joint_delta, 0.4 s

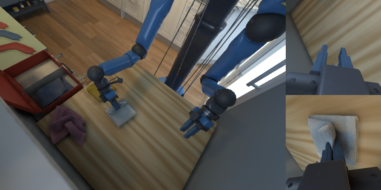R joints 0 22 87 36 -104 15, 569 -91 802, 2 57 -82, -7 -82 -57, 7. L joints 14 -7 142 13 -94 -59, 468 261 909, 67 -6 -74, -59 -65 -48, 28. Torso joints 576. Base. Camera 731 136 1483, -42 -22 -88, -65 75 12

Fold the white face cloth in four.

R509505476515501489498
